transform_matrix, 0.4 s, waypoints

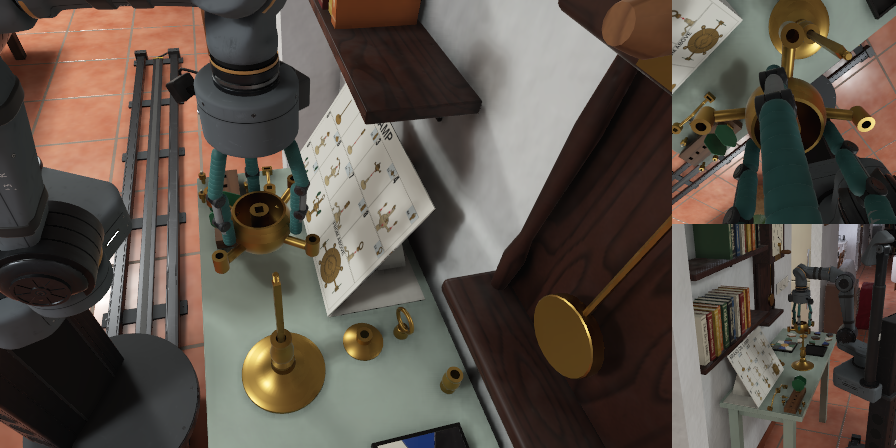R 446 84 298, -1 0 -100, 50 -87 0, 81. Base. Camera 617 -273 726, -13 65 -75, 97 25 5
matrix: 0.869 0.495 -0.012 0.446 0.495 -0.869 -0.002 0.084 -0.011 -0.004 -1.000 0.298; gripper: 0.081
base: 0.000 0.000 0.000

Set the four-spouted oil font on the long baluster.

matrix: 0.856 0.518 -0.004 0.483 0.518 -0.856 0.000 0.029 -0.003 -0.002 -1.000 0.353; gripper: 0.070
